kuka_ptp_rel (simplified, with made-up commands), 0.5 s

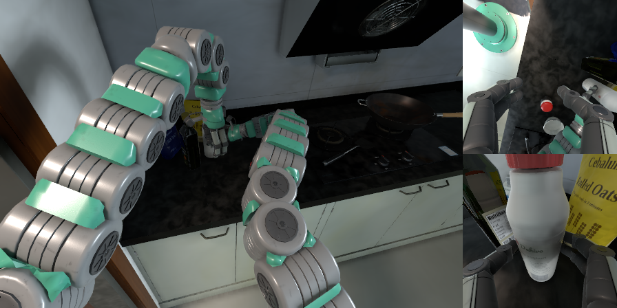R joints -3 24 24 10 55 26 -27, 849 -318 101, 56 72 -40, 79 -61 1, 66, tips 0 -43 145, 12 40 147, -12 40 147. L joints -19 17 -12 5 15 35 -133, 584 -229 275, 0 1 -100, 100 6 0, 55, tips 0 37 146, 12 -35 146, -12 -35 146. Camera 27 -35 750, 69 -32 -65, -42 -91 0

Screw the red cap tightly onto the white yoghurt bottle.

R: PTP_REL {A1 4.57, A2 -2.56, A3 2.38, A4 0.55, A5 -10.01, A6 1.77, A7 1.31}
R: GRIP(86.1)
R: SET_thumb({thumb_x 0.0, thumb_y -4.2, thumb_z 0.0})
R: SET_index({index_x 0.0, index_y 7.1, index_z -1.0})
R: SET_middle({middle_x 0.0, middle_y 6.6, middle_z -0.1})
L: GRIP(56.1)
